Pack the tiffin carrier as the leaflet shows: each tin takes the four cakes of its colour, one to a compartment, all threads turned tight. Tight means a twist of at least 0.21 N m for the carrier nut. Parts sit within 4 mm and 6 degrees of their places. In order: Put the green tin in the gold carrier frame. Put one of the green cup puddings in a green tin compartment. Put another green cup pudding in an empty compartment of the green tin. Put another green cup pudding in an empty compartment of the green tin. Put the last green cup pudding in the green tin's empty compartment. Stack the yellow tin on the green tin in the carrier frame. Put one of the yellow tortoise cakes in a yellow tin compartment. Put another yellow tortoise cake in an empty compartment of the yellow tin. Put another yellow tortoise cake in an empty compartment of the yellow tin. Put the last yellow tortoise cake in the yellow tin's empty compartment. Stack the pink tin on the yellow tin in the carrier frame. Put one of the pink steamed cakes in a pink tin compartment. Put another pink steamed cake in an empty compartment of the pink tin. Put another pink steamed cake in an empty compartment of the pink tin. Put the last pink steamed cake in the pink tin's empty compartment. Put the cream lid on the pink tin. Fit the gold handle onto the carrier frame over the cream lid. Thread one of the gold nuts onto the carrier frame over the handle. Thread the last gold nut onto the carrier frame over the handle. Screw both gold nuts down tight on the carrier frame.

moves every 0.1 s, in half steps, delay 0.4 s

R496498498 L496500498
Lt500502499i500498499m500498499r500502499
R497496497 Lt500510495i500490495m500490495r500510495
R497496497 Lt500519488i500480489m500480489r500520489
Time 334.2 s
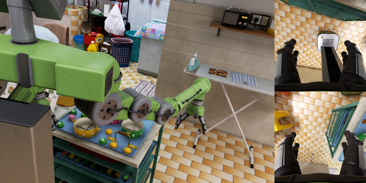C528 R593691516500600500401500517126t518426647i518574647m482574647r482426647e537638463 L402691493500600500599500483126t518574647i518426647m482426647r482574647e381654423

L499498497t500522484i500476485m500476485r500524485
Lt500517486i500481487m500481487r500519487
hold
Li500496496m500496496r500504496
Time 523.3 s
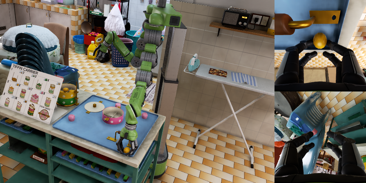C528 R429699772448585508540533414035t518474647i518525646m482525646r482474646e521694759 L510737509494599486591500459031t518522647i518475647m482484644r482515644e528660592

L497434507
L489410515500498500500
L474396530500494500500
L459398548502490501500i499509498
L439422569503486499500i499509498
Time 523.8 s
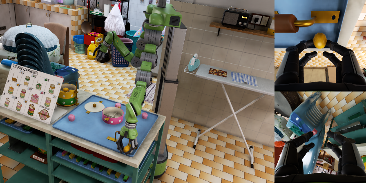C528 R429699772448585509540533414035t518474647i518525646m482525646r482474646e521694759 L510734509494599486591500459030t518522647i518476647m482484644r482515644e528661593

L422450583503484499500i499509498
L413470593503482499500i498510497
L411476596502480501500i498510497
L413476597502480501500i498510497
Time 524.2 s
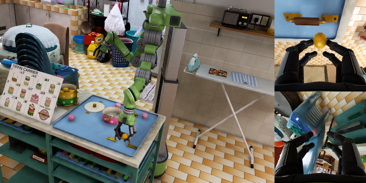C528 R429699772448585509540533414035t518474647i518525646m482525646r482474646e521694759 L504714515494599485593500463030t518522647i518476647m482484644r482515644e526661599

Re500502500 L414476595503482499500i498509498e468498547
L412478595503482499500i498509498
L412478595502480501500i498509498
L411476596502480501500i498510497
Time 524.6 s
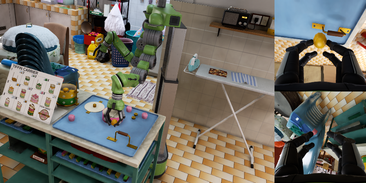C528 R429699772448585509540533414035t518474647i518525646m482525646r482474646e521694759 L487706533496599484597500476030t518522647i518476647m482484644r482515644e519665611

L413476597502482501500i498510497
L414476595502482501500i498510497
L414478595502480501500i498509498
L414478595502480501500i498509498
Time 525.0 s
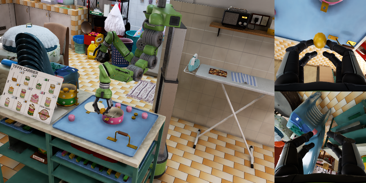C528 R429699772448585509540533414035t518474647i518525646m482525646r482474646e521694759 L468701553499599484599500490030t518522647i518476647m482484644r482515644e513665621

L413476593502482501500i498509498
Re498500499 L413476593502482501500i498510497e448462528
L415476594502482501500i497510497e448454529
L417476594502482501500i497510497e443460530
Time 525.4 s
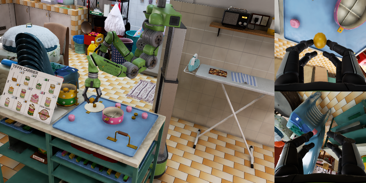C528 R429699772448585509540533414035t518474647i518525646m482525646r482474646e521694759 L449697573501599484600500504030t518522647i518476647m482484644r482515644e504663629

L417476594499482502500i497509498e439462530
L417478594499482502500t501494498i497509498e436460531
L419478589501482503500i497509498e434462530
L431484577501484503500i497510497e442470527
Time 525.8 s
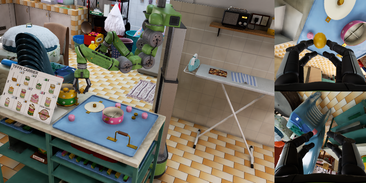C528 R429699772448585509540533414035t518474647i518525646m482525646r482474646e521694758 L430692593503599485598499518030t518522647i518476647m482484644r482515644e494656635

L444492563501488503500t500494498i497510497
L461496544501492503500i497510497
L476498529501494503500i497509498
L489500515i497509498
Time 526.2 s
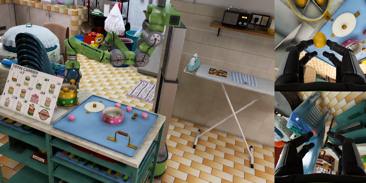C528 R429700772448585508540533414035t518474647i518525646m482525646r482474646e522694758 L412688613506599485595499531030t519522647i518476647m482484644r482515644e480647641

L495498507i497509498
Li497510497
Li497510497
Li497510497
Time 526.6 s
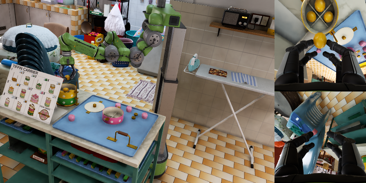C528 R429699772448585508540533414035t518474647i518525646m482525646r482474646e521694759 L402687623507599486592499539030t519522647i518476647m482484644r482515644e472644645

Li497509498
Li497509498
Li497509498
Li497510497
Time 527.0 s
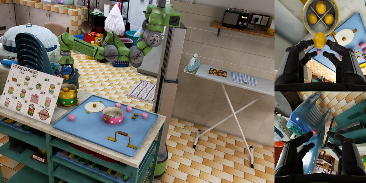C528 R429699772448585508540533414035t518474647i518525646m482525646r482474646e521694759 L401687624506599486592500539030t519522647i518476647m482484644r482515644e472644646

Li497510497
Li497510497
Li497509498
Li497509498
L504498500i497509498
Li497510497
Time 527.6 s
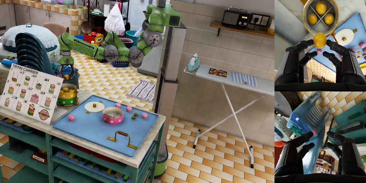C528 R429699772448585508540533414035t518474647i518525646m482525646r482474646e521694759 L401687624506599486592500539030t519522647i518476647m482484644r482515644e472644646

Li497510497
Li497510497
Li497509498
L504506500i497509498
L504518500i497509498
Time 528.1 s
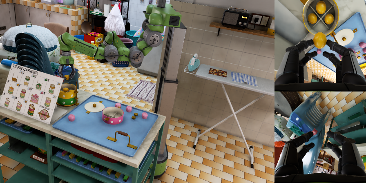C528 R429699772448585508540533414035t518474647i518525646m482525646r482474646e521694759 L401687624506599486592500539030t519522647i518476647m482484644r482515644e472644646

L505542498i497510497
L506568496i497510497
L506588496i497509497
L504596500i497509498
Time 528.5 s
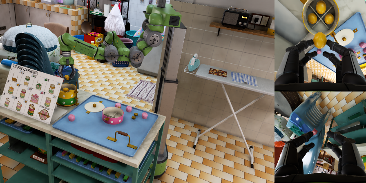C528 R429699772448585508540533414035t518474647i518525646m482525646r482474646e521694759 L401688624506599486592500539030t519522647i518476647m482484644r482515644e472644645

L504590502i497509498
L501574503i497509498
L500554504i497510497
L502538505i497510497
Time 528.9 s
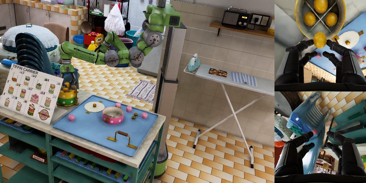C528 R429699772448585508540533414035t518474647i518525646m482525646r482474646e521694759 L402704623507599486592499539030t519522647i518476647m482484644r482515644e473652645

L503524503t500497499i499505499
Lt500499500i500500501
L502500501t500501500i500499500m500499500r500501500
Lt500502500i500499500m500498500r500502500
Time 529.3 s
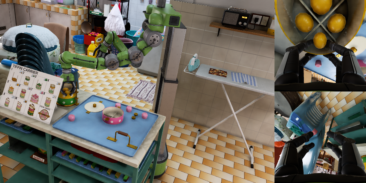C528 R429699772448585508540533414035t518474647i518525646m482525646r482474646e521694759 L402719624507599486592499539030t519522647i518476647m482484644r482515644e474659646

L502498501i500498499m500497500r500503500
Lt500502499i500497499m500496500r500504500
Lt500506499i500494499m500491501r500510501
Li500495500m500490502r500510502
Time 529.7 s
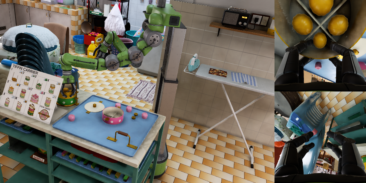C528 R429699772448585508540533414035t518474647i518525646m482525646r482474646e521694759 L402721624506599486592500539034t519523647i518474647m482484644r482516644e475660646

Li500495500r500508501
Lt499504501i500494500m500495501r500505501
Lt499505501i500493500r500504500
Lr500504501
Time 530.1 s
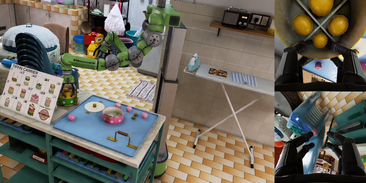C528 R429699772448585508540533414035t518474647i518525646m482525646r482474646e521694759 L402721624506599486592500539038t519526646i518472646m482477645r482523645e474660646

Lt500505501i500492501r500504501
Lt500506501r500504501
Li500491501
L504494502t501506501
L504486502t501507501i500490501r500503500
L504468502i500490501
L502444501
L504432502t500501501i500499500r500501500
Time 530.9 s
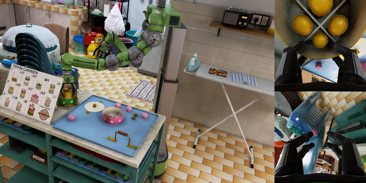C528 R429699772448585508540533414035t518474647i518525646m482525646r482474646e521694759 L402721624506599486592500538041t518528646i518471646m482471646r482529647e475660646

L504432502t500496500i500507499m500504500r500494499
L504446502t500492499i500513498m500508499r500490498
L502466501t500492498i500511498r500491498
L502486501t500500499i500501500m500496500r500504500
